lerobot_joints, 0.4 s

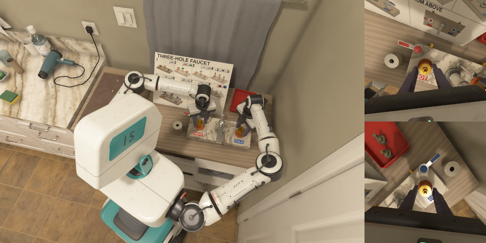R joints 107 29 -113 70 109 -81 65, 571 -216 72, 0 0 -100, -49 -87 0, 48. L joints 103 6 -102 75 -75 83 -64, 490 -11 73, 0 0 -100, 76 -65 0, 48. Torso joints 293. Base. Camera -54 -275 1115, 41 29 -86, 56 -83 -1
{"right_j1.pos": 106.8, "right_j2.pos": 29.3, "right_j3.pos": -113.3, "right_j4.pos": 69.9, "right_j5.pos": 109.2, "right_j6.pos": -81.4, "right_j7.pos": 65.2, "right_grip.pos": 38, "left_j1.pos": 102.9, "left_j2.pos": 6.2, "left_j3.pos": -101.9, "left_j4.pos": 74.9, "left_j5.pos": -74.7, "left_j6.pos": 83.4, "left_j7.pos": -64.3, "left_grip.pos": 37, "t1.pos": 292.8, "forward.pos": 0.0, "left.pos": 0.0, "turn_left.pos": 0.0}

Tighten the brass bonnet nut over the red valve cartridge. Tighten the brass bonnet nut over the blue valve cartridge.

{"right_j1.pos": 105.2, "right_j2.pos": 29.9, "right_j3.pos": -110.2, "right_j4.pos": 70.2, "right_j5.pos": 106.7, "right_j6.pos": -82.9, "right_j7.pos": 15.2, "right_grip.pos": 38, "left_j1.pos": 105.1, "left_j2.pos": 5.7, "left_j3.pos": -105.1, "left_j4.pos": 75.0, "left_j5.pos": -71.7, "left_j6.pos": 81.2, "left_j7.pos": -14.3, "left_grip.pos": 37, "t1.pos": 293.0, "forward.pos": 0.1, "left.pos": 0.0, "turn_left.pos": 0.0}
